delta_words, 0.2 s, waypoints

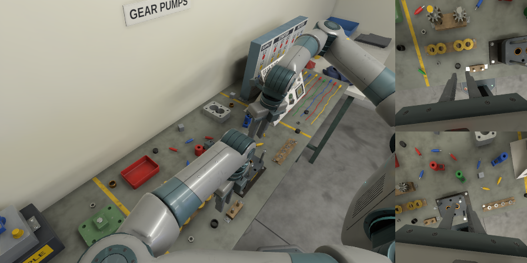R 241 589 601, -4 99 9, 90 0 43, 34. L 105 642 351, -1 100 -1, 66 1 75, 27. Base. Camera 777, 3 69 72, 100 -4 0

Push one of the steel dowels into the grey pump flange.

R right 8 up 1 away 87 tipnear 2 cw 45 L right 68 down 46 away 54 tipaway 0 B500499500
